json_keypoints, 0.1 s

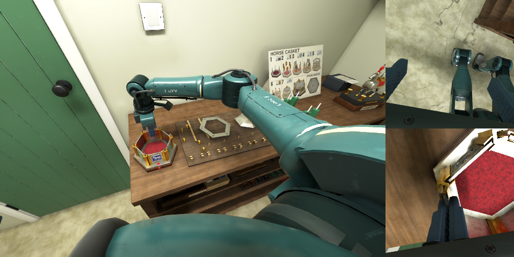R 548 -97 66, 2 0 -100, -98 19 -1, 2. L 304 263 233, 1 0 -100, 0 -100 0, 110. Base. Head -29 43. Camera 101 -41 485, 63 -36 -69, -49 -87 0
{"right": {"points": [546.1, -96.7, 185.5, 558.8, -98.6, 65.7, 537.0, -94.5, 65.3]}, "left": {"points": [302.8, 262.0, 353.1, 303.7, 197.6, 232.8, 303.6, 327.6, 233.4]}, "base": [0.0, 0.0, 0.000], "head": [-0.514, 0.758]}

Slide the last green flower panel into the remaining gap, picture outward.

{"right": {"points": [546.2, -96.7, 184.6, 566.7, -100.1, 64.9, 529.2, -92.9, 64.3]}, "left": {"points": [303.0, 262.0, 353.0, 303.9, 197.6, 232.7, 303.8, 327.6, 233.3]}, "base": [-0.2, -0.2, 0.000]}
